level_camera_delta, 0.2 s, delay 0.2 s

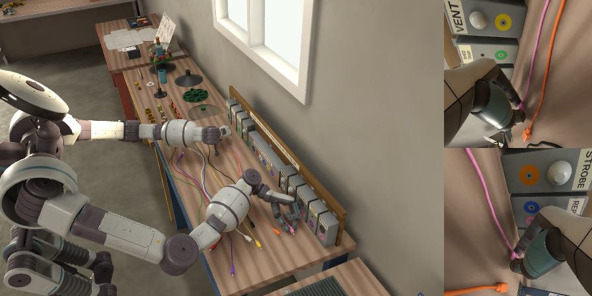R 206 1171 976, 23 62 -75, 96 -4 27, 0, tips 21 43 154, 24 72 155, 9 55 93. L -106 1173 1640, -41 63 66, -84 4 -55, 0, tips 21 -45 153, 24 -73 156, 9 -54 89. Base. Camera 1194, -4 61 79, 100 7 0

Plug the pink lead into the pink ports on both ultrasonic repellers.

R500483499500500500500t502509498i501494498m500499493 L500483500500500500500t502492498i501507498m500500493 B500500500
